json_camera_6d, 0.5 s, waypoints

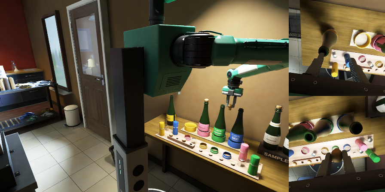R 572 61 1069, 2 95 30, 74 19 -64, 26. L 271 -32 1397, 2 96 29, 72 19 -67, 61. Base. Camera 700, -2 -95 -30
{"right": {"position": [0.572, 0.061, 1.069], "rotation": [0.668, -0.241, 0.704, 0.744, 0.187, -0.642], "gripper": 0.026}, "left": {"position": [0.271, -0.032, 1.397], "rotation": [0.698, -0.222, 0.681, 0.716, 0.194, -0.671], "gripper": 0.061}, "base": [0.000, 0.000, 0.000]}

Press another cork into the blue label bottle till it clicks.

{"right": {"position": [0.641, 0.028, 1.061], "rotation": [0.669, -0.242, 0.703, 0.743, 0.185, -0.643], "gripper": 0.000}, "left": {"position": [0.240, -0.032, 1.427], "rotation": [0.708, -0.218, 0.672, 0.706, 0.198, -0.680], "gripper": 0.061}, "base": [0.000, 0.000, 0.000]}
